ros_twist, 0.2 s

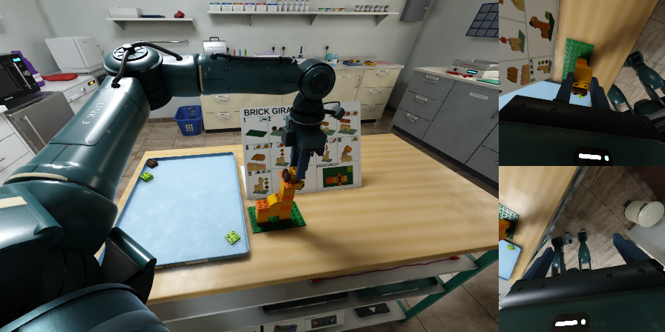R 422 -201 316, 0 0 -100, 0 -100 0, 110. L 488 153 191, 1 0 -100, -73 -68 0, 31. Base. Camera 103 47 483, 68 43 -59, 54 -84 0

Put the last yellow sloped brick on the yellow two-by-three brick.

right_twist: {linear: {x: 0.000, y: 0.000, z: 0.000}, angular: {x: 0.00, y: 0.00, z: 0.00}}
right_gripper: {position: 0.110}
left_twist: {linear: {x: -0.005, y: 0.002, z: -0.001}, angular: {x: 0.03, y: -0.01, z: 0.00}}
left_gripper: {position: 0.001}
cmd_vel: {linear: {x: 0.000, y: 0.000}, angular: {z: 0.00}}
